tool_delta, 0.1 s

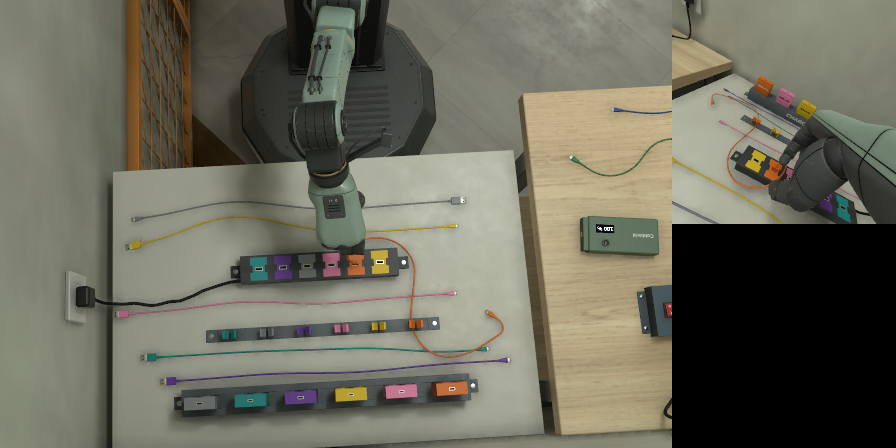R 42 1295 251, 17 98 1, 4 1 -100, 14, tips 20 33 149, 21 79 150, 8 53 89, -13 48 80. Base. Camera 2269, 0 98 20, 100 0 0

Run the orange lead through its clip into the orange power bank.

R498499501504499512494t500504500i500496500m500500500r500500500 B500500500
